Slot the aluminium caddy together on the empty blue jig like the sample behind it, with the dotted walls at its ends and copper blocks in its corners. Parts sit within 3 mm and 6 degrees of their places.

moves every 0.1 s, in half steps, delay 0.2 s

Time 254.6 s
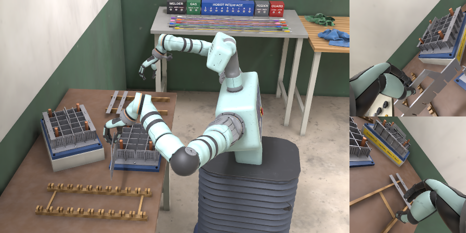C531 R467735728500600500402500479031t513517604i518561605m503561605e554713763 L445724574489599500599511496000t512466604i517454605m503455606e510699508

L536496600500502498500
L530496602
L530494602
L530494602
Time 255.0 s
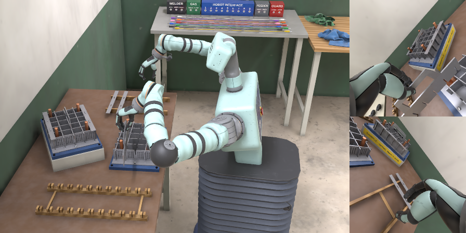C531 R467735728500600500402500479031t513517604i518561605m503561605e554713763 L453724596490600500599510496000t512466604i517454605m503455606e494700520

L528494601
L528494601e455478602
L526498595
L521520573
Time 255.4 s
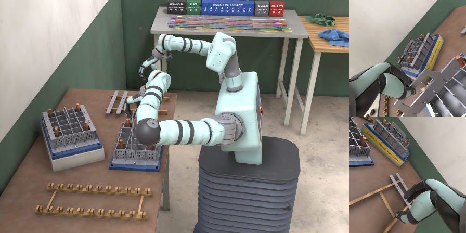C531 R467735728500600500402500479031t513517604i518561605m503561605e554713763 L459723618491600500599509496000t512466604i517454605m503455606e480694541

L514540544
L508544517
L504538502
L502522496
